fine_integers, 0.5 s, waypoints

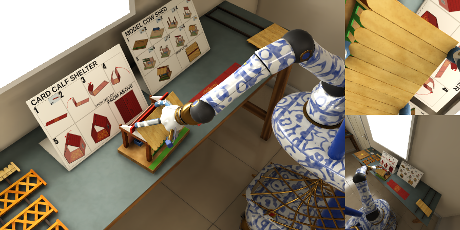R 458 513 180, 72 10 -69, 68 10 72, 124, tips 0 -77 146, 56 37 149, -55 37 149. Base. Camera -174 1122 1207, 44 -49 -75, -74 -67 0
45781,51259,18048,16338,18778,8003,12438,0,-7683,14627,5644,3667,14907,-5539,3668,14896,0,0,0

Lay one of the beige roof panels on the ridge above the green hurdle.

46064,51245,18048,16389,18631,8082,10938,0,-6522,14903,5286,3010,15011,-5147,3007,15001,5,14,1
